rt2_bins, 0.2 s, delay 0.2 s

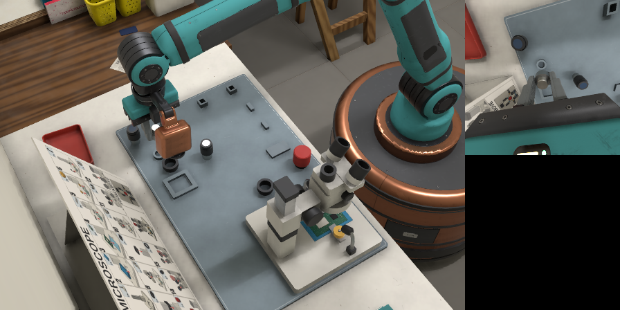R 869 -95 101, 0 0 -100, -100 1 0, 29. Camera 1164 743 1183, -30 -51 -80, -85 53 -2

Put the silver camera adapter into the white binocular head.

0 114 148 148 128 128 150 255
